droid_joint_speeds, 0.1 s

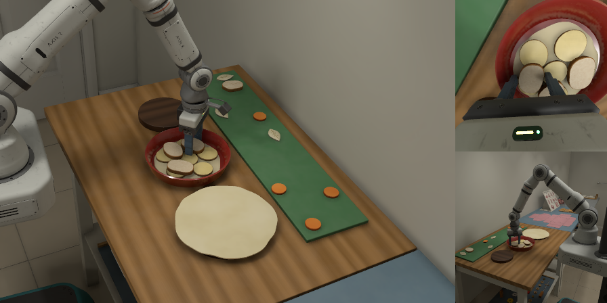R joints -9 47 107 0 27 49, 567 80 30, -1 0 -100, -64 -77 0, 59. Torso joints 530. Base. Camera 77 -1245 1125, 32 72 -62, 93 -37 5

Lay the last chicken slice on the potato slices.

[0.00, -0.40, 0.10, 0.00, 0.28, 0.00, 0.46, 0.002, 0.000, 0.000, 0.00]
